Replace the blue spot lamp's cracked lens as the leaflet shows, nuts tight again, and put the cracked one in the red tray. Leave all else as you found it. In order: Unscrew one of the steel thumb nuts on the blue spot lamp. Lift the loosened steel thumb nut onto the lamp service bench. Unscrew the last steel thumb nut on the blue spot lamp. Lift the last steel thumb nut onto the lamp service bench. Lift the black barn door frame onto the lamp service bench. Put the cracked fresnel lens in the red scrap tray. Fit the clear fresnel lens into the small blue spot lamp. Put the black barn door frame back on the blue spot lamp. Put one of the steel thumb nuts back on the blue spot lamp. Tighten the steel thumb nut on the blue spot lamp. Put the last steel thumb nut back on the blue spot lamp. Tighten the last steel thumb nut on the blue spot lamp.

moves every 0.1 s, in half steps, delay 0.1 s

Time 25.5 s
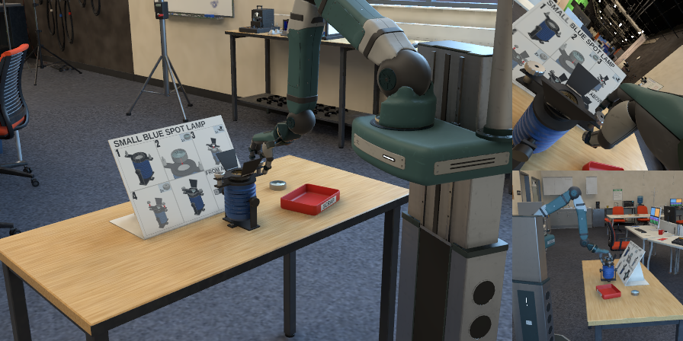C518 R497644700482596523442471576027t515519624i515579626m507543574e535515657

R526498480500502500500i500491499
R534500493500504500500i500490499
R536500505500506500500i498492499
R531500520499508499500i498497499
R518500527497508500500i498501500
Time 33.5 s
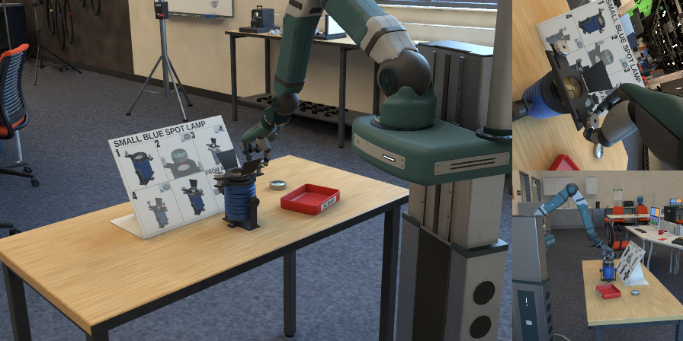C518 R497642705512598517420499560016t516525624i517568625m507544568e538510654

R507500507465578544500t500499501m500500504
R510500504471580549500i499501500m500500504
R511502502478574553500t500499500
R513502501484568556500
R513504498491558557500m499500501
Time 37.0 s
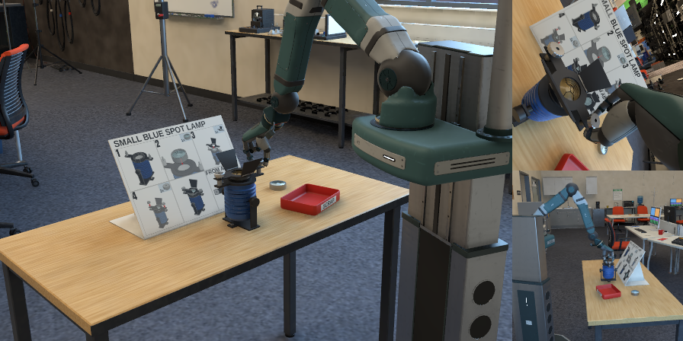C518 R497642705510599512425499566017t515525624i515569626m506545563e538510654

R509498508465580544500m500498507
R509500505471578549500m500499507
R511502502478574553500t500499500m500498504
R511504499484568556500m500499503
R511506497493558556500m500500502
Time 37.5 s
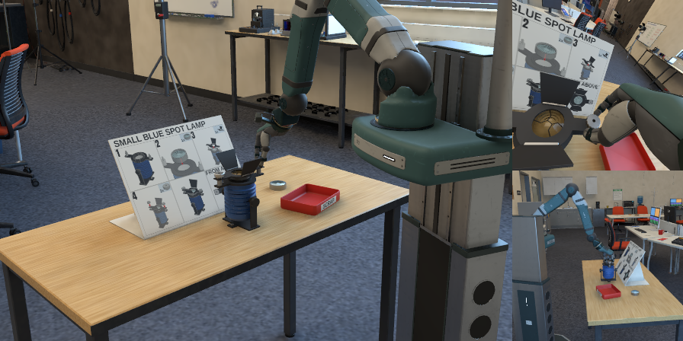C518 R497642705463593495486500599017t515524624i515570626m506542570e540511657

R510506498498546552500t500504500i500494500m500502504
R507502498500524530500
R503500500500504506500t500504500i500494500
R500500500500496494500t500499500i501496500m500500501
R499500501500496494500t500505499i501492498
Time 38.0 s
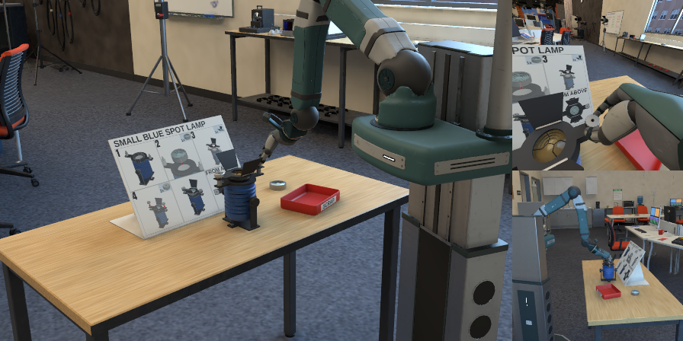C518 R498642705443582503505500600013t515526624i515565626m506544574e539515660

R499500501500496494500t501512497i502486496m500500497
R497500500501492490500t501518495i502483494m500500497
R494496500503474470500m500500497
R490494502505454453500t501518495i503483494m500500497
R489494501512436443500m500500497
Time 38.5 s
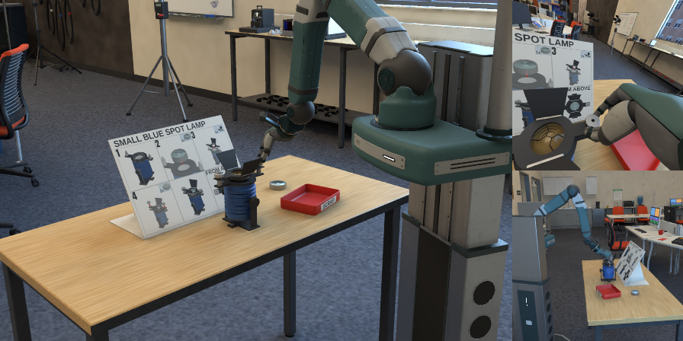C518 R497642705463593496485499599011t516528624i515563625m507544571e540512657

R489494498520424440500m500500497
R488496495529416442500m500500497
R491496492537412447500
R494498489547412454500m500500497
R497500486555416461500
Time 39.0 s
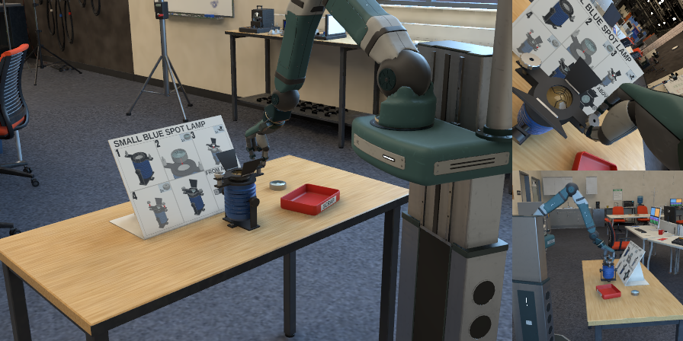C518 R497642705509599512425499566011t517528624i515564626m507544567e538509654

R501500487558428469500t499516495i503482494m500500497
R501502487556442478500
R502500491536466487500
Rm500501498
R501500499
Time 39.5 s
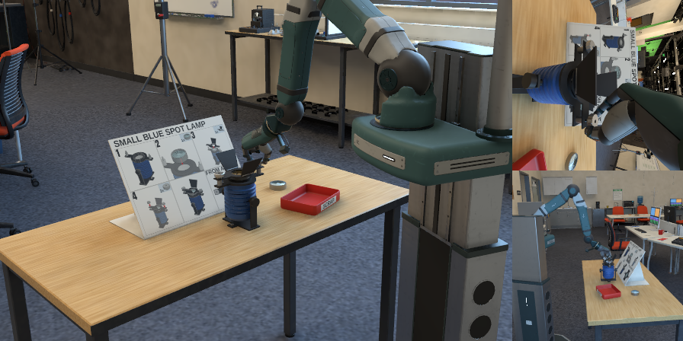C518 R496642704513581557402500521010t516529624i516564626m507544564e534512653

hold
R503498500
R503486500t501513496i502483494
R506470497499502501500t501513497i502483495
R513456485494504503500t501513497i502484495
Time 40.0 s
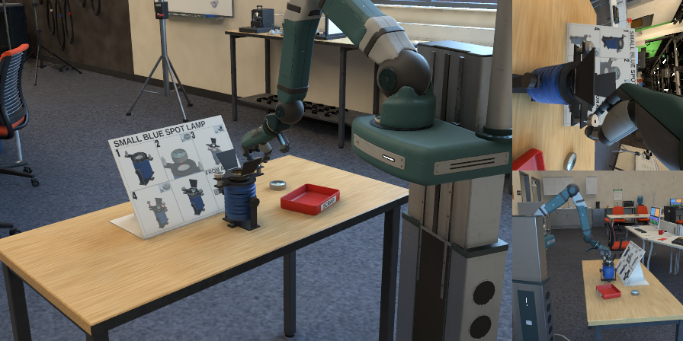C518 R497639704513581557402500521011t515528624i515564625m507545562e536509652

R524448473492508503500t501513497i502485496
R536444457486514506500i502486496
R546450447481520509500i502487496
R550482445478524509500
R547520451478526509500
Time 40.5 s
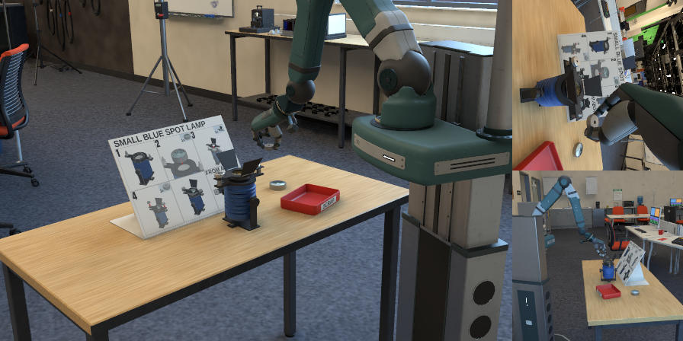C518 R507628692514589543406497535012t515527624i515563625m507545562e545496642

R538558461478524509500
R530586470480522507500
R523600478485518505500
R518602484487516505500
R514602488490514505500
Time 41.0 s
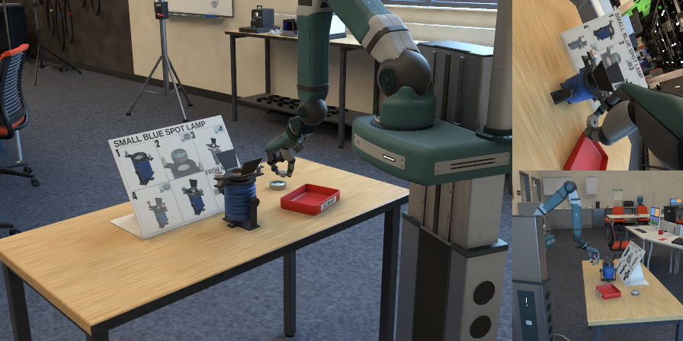C518 R514647684514595527414498551012t515527624i515563625m507545562e539506651

R512604490490514505500
R510602492492512503500
R507596495494510503500
R506576497496508502500
R503558497496504502500
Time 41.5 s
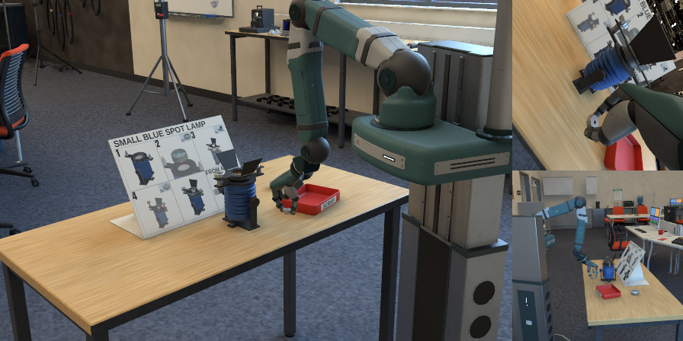C518 R517674681513598517420500560012t515527624i515563625m507545562e530532664

R500544497499502501500
R500534497t502510497i502491497
R500520500t500504499i500497499
Rt500499500i500501500
R500502500t500497500i500504500
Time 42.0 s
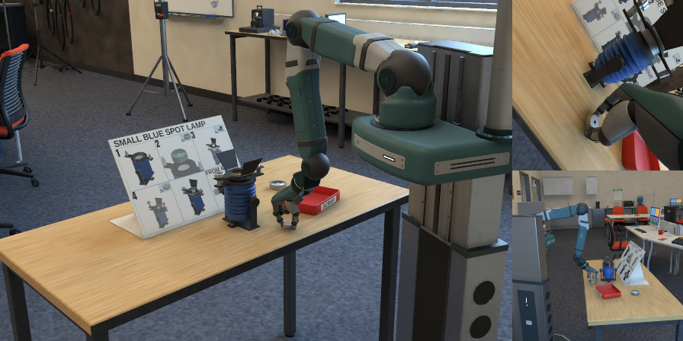C518 R517683681512598516421500562013t515526624i515563625m507545562e528543667

Rt500495500i500505500
Rt500491500i500512500m500499505
Rt501490500i500513500m500498507
Ri500512500m500498508
R500498500t501494500i500508500m500500506
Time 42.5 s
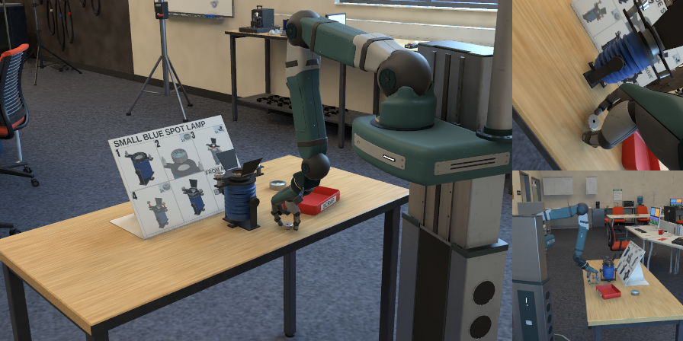C518 R517683681512598516421500562028t515517624i515576625m507543568e528544667

R501478499t501500500m499501506
R501452496t500512499i500491499m499501503
R503424494t501523496i502480497m500500499
R502408491500502503500t499502500i500496500m500500501
R501400490499504504500t500504500i500495500m501500500
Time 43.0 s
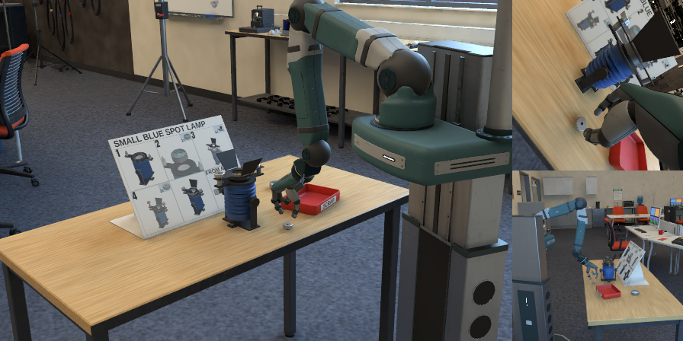C518 R517669680512598516422499562010t516530622i516566623m506543572e531529663

R498396490499504504500t499489502i499508502m500500502
R494394492497506506500
R488394492496508510500
R480396492495512514500
R470402494492516517500
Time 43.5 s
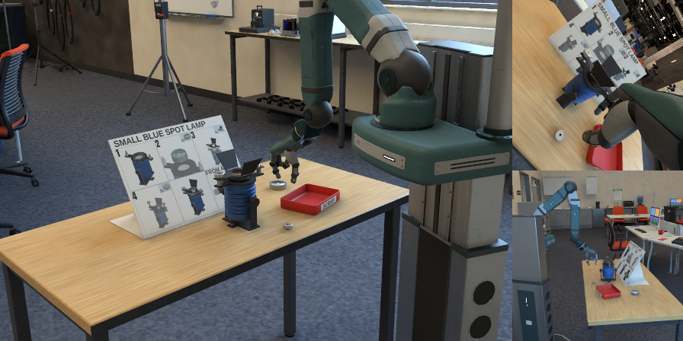C518 R515643678506599514425495566024t515520624i515573625m506543574e539506651

R459418495488518522500
R450436498487520523500
R446458502486522525500
R443476503486522525500
R442490504484522526500
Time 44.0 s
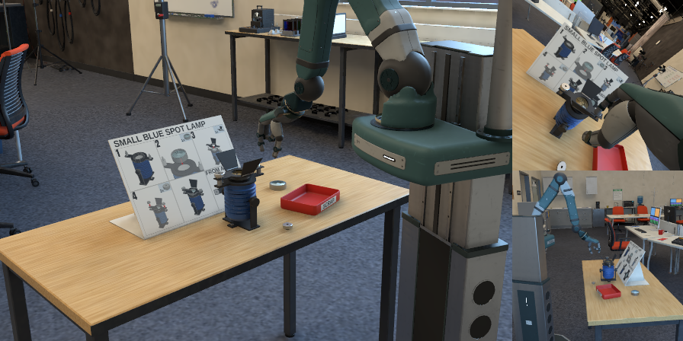C518 R501625677484599502443489581024t515519624i515574625m506543574e546492636

R442500504484522526500
R444512505484520526500
R442518507486520525500
R442524507483520525500
R442528507483520525500
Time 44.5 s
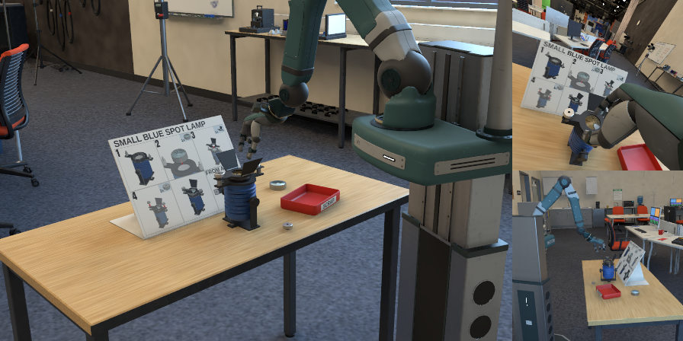C518 R484628678461592493463491592024t515519624i515574625m506543574e537499639

R444532508483520525500
R445536507483520522500
R456542506485516519500
R468544506489512515500t500504500i499496500
R482544502t500507499i500494499
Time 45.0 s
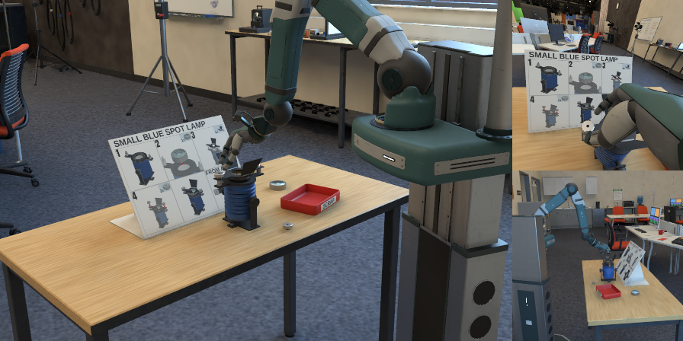C518 R471638680444582488479500598024t515520624i515573625m506543574e526511645

R494542500t500504500i500497500
R500526500t501508499i501492499m500500499
R501508501t500498500i500501500m500500501
Rt500499500
Rt500497501i500497501m500500501
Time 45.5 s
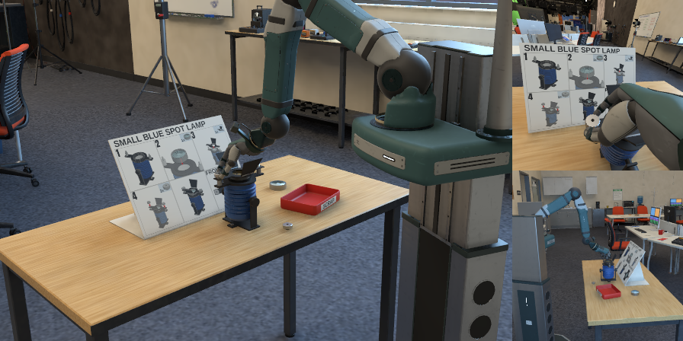C518 R470643680443581488479500598017t515524624i516569625m506543574e523517647

Ri500497501
Rt500499500i500496500
Ri500493500
hold
Rt501510498i501490497m500500499
Rt502520496i503482493m500500497
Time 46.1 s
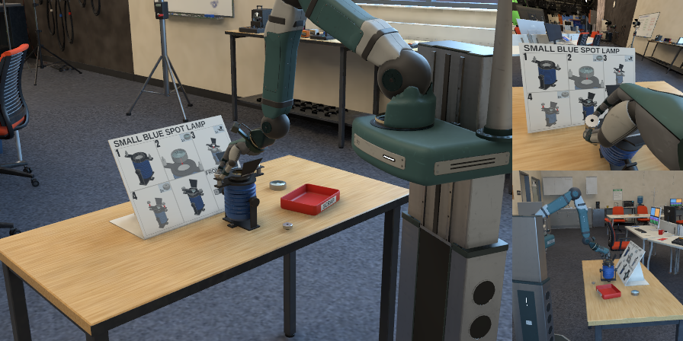C518 R470643680443581488479500598016t515523624i515564627m506543575e523517647

Rt502526492i504475488
Rm500500497
Rt502524492i505474489m500500497
Rm500500497
Ri505475490m500500497
Rm500500497
